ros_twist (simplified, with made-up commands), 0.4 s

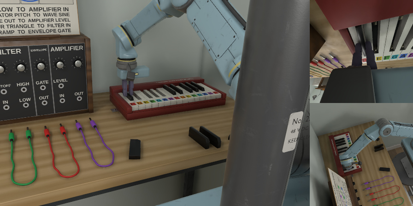R 703 24 60, 0 0 -100, 1 -100 0, 9. Camera -220 361 415, 84 -41 -37, -42 -91 4

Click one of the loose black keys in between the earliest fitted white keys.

twist: {linear: {x: 0.000, y: 0.000, z: 0.017}, angular: {x: 0.00, y: 0.00, z: 0.00}}
gripper: {position: 0.025}
